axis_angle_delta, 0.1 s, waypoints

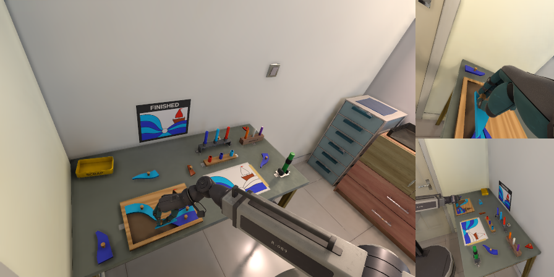R 413 466 75, -14 32 -94, 7 95 31, 7, tips 15 35 122, 23 57 121, 6 57 123, -8 30 68, -17 31 61. Base. Camera -16 466 851, 75 -22 -62, -18 -97 14

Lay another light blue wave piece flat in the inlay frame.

position: -0.7 0.3 -1.6; rotation: 0.00 0.40 0.92 0.8; gripper: 0.0; thumb: 0.1 0.6 -0.2; index: 0.0 -0.2 0.0; middle: 0.1 -0.3 -0.2; ring: -0.1 0.0 -0.1; little: 0.1 0.0 0.1
base: -0.1 0.0 0.0
